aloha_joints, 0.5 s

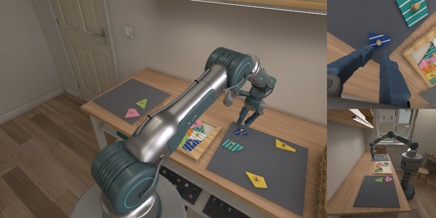R joints 26 63 61 8 62 -46, 665 -273 898, -4 16 -99, -27 95 16, 22. Torso joints 243. Base. Camera -176 -191 1580, 72 30 -62, 38 -92 -1
[0.452, 1.093, 1.066, 0.144, 1.087, -0.800, 0.24, 0.243, 0.000, 0.000, 0.000]

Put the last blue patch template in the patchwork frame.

[0.465, 1.102, 1.125, 0.137, 1.022, -0.824, 0.24, 0.243, 0.000, 0.000, 0.000]
